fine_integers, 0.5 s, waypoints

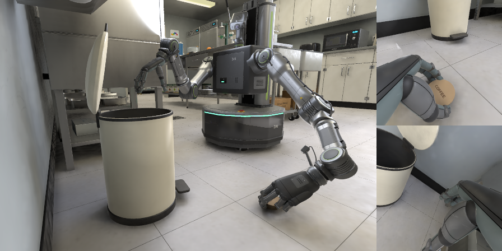R 726 72 412, 0 0 -100, 100 0 0, 114, tips 18 -13 147, 25 124 148, 5 125 149, -15 125 145, -33 123 122. L 528 637 20, -6 -50 -86, -98 21 -6, 57, tips 18 -19 148, 28 -94 149, 8 -93 149, -11 -48 72, -25 -48 65. Camera 1123 1018 440, -53 -82 -21, -84 54 -2
72605,7231,41194,22215,22213,-41,11420,1774,-1265,14698,2510,12408,14843,469,12465,14913,-1493,12508,14473,-3344,12295,12239,52817,63725,2048,16935,-21300,5175,5676,1768,-1889,14789,2798,-9392,14926,764,-9299,14886,-1134,-4777,7221,-2457,-4757,6517

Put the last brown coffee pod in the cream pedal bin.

72604,7289,41180,22221,22211,-53,11420,1773,-1264,14699,2510,12406,14843,469,12463,14914,-1494,12507,14473,-3344,12294,12240,52886,63717,5121,16944,-21271,5137,4131,1892,-2815,14693,2710,-8474,14824,702,-8961,14856,-1180,-4883,6818,-2481,-4798,6217
